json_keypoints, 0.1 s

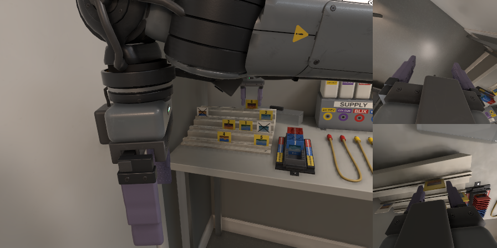R 248 -576 115, 0 0 -100, -93 36 0, 56. L 539 199 221, 0 0 -100, 0 -100 0, 94. Base. Camera 487 438 397, 4 -94 -34, -100 -2 -6
{"right": {"points": [247.5, -575.9, 235.0, 283.3, -589.6, 115.0, 212.0, -562.2, 114.9]}, "left": {"points": [538.8, 199.1, 341.0, 538.8, 142.1, 221.0, 538.8, 256.1, 221.0]}, "base": [0.0, 0.0, 0.000]}

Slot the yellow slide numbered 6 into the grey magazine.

{"right": {"points": [247.6, -575.9, 234.8, 279.3, -587.9, 114.8, 216.4, -563.7, 114.7]}}
